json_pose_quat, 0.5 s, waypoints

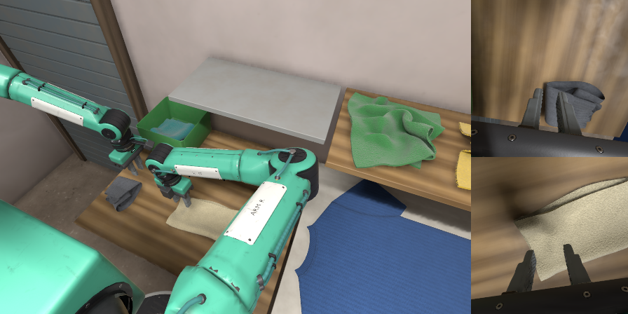R 453 26 67, 0 -11 -99, -6 -99 11, 39. L 478 217 113, 0 -1 -100, -100 0 0, 20. Base. Camera 119 -328 808, 60 27 -75, 41 -91 -1
{"right": {"position": [0.453, 0.026, 0.067], "rotation": [0.057, 0.998, -0.031, 0.003], "gripper": 0.039}, "left": {"position": [0.478, 0.217, 0.113], "rotation": [0.005, 0.708, -0.706, 0.006], "gripper": 0.020}, "base": [0.000, 0.000, 0.000]}

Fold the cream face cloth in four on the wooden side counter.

{"right": {"position": [0.446, 0.047, 0.035], "rotation": [0.065, 0.997, 0.047, 0.007]}, "left": {"position": [0.474, 0.234, 0.115], "rotation": [0.005, 0.708, -0.706, 0.005]}}
